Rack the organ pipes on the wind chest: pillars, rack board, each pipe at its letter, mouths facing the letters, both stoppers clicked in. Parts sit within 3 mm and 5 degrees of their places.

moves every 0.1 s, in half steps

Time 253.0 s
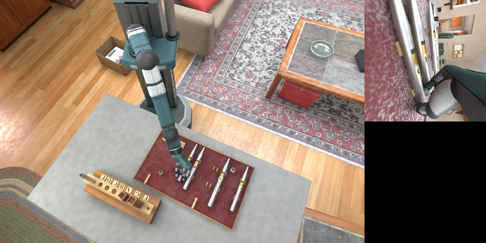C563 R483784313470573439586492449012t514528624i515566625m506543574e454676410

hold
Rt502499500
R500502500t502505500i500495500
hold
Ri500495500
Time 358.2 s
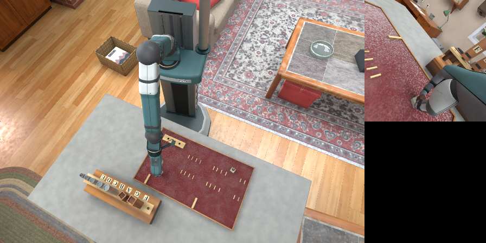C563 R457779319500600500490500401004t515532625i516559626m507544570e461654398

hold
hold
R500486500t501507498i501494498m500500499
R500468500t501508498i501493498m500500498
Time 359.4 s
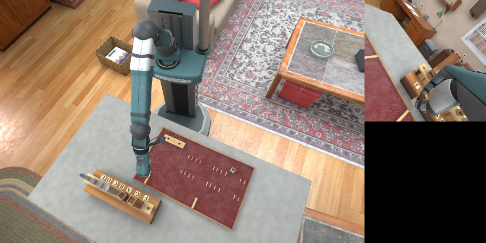C563 R448744311499600501486501401004t515533625i516559626m507545566e459641411

R460404464500504500500
R461404462500504500500
R461406462502504501500
R459412457502504501500
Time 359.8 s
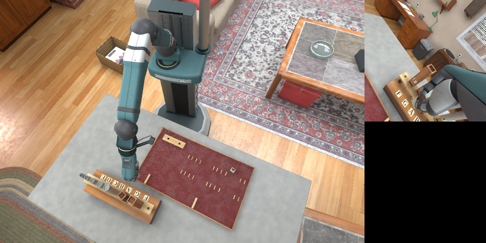C563 R440724303499600502483502402004t515533625i516559626m507545566e458641413

R457430443500504500500
R457450432499504502500
R463474435
R472492444500502500500
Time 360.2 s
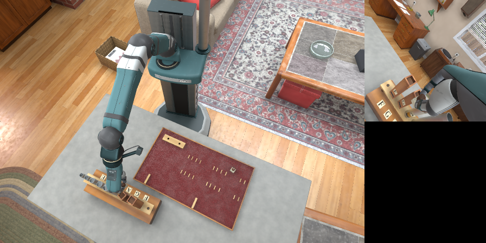C563 R431712288499600503480502402004t515533625i516559626m507545566e454649404

R480502458
R484508468497502501500
R490514477
R493516485
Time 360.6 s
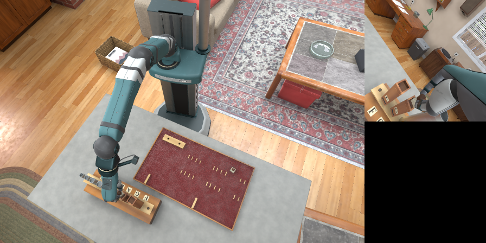C563 R428714282499600502479502402004t515533625i516559626m507545566e451658397

R496512494
R498504499
hold
R500500500
R501498498
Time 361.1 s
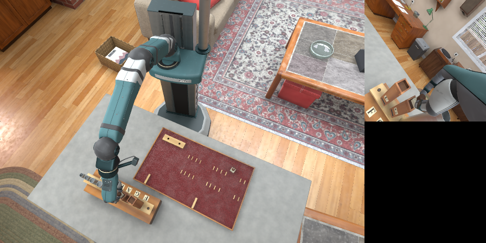C563 R428716282499600502479501402004t515533625i516559626m507545566e451659396

R500482500
R502468505t502507498m500500499
R513468528500500500500
R524478554500498500500
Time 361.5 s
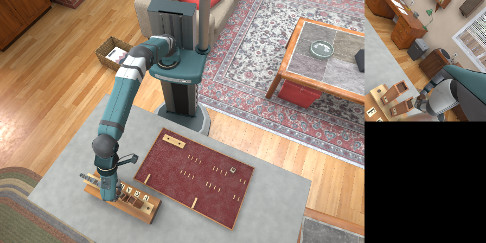C563 R428711282499600502479501402004t516533625i516559626m507545566e452656398

R534488579
R539498590500496500500
R542520582
R540544569501498498500
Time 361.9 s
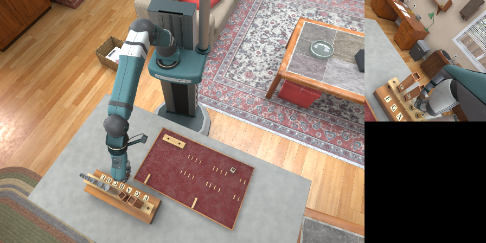C563 R436711301498600500481500402004t516533625i516559626m507545565e457640414

R537570548501502496500
R533588532500502496500
R531598525500502496500
R531598525498502495500
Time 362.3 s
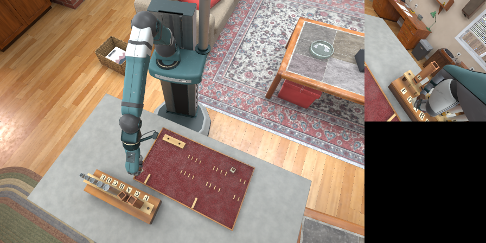C563 R444728309501600500481500402004t516533624i516559626m507545565e459637417

R531596525498502495500
R531596525498502495500
R531596525498502495500
R531596525498502495500
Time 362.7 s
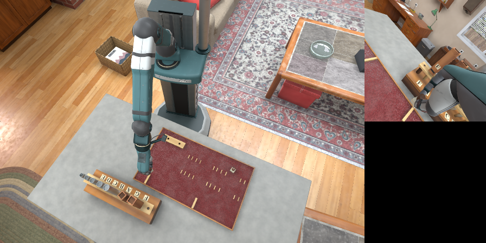C563 R449746314504600498479499402004t516533624i516559626m507545565e460641412

R529594524498502495500
R524590520
R517576513499500497500
R511558506
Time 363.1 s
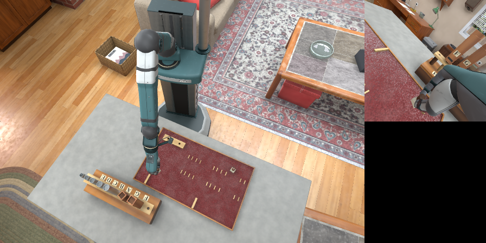C563 R455768318507600497478499402004t516533624i516559626m507545565e460647404

R505542504
R501530503
R500524500
R500520500
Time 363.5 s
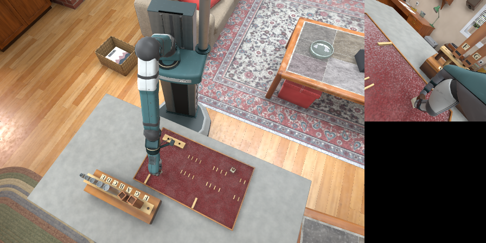C563 R456775319508600497478498402004t516533624i516559626m507545565e460652400

R500520500
R500520500498502499500
R500512500
R500504500500500500500
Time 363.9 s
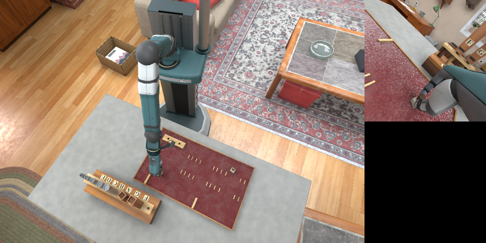C563 R456779319508600496478498403004t516533624i516559626m507545565e460654399

hold
hold
Rt500503499i501496499
Rt500501500i500500501
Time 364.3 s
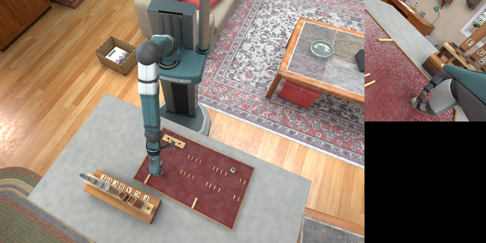C563 R456779319508600496478498402005t516532625i516559626m507545565e460654398

Rt500498500i500502500
Rt500496500i499504499
Rt500492500i499509499m500500502
Ri499508499
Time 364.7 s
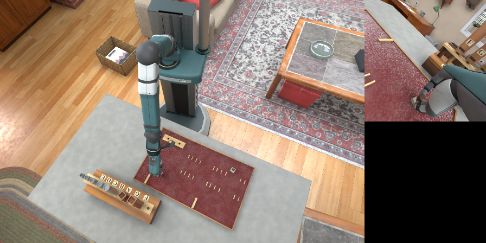C563 R456779319508600496478498403011t516528625i516563626m507545566e460654398

Rt499498500i499505500m500498505
Ri500501500
Ri500499500m500499504
hold
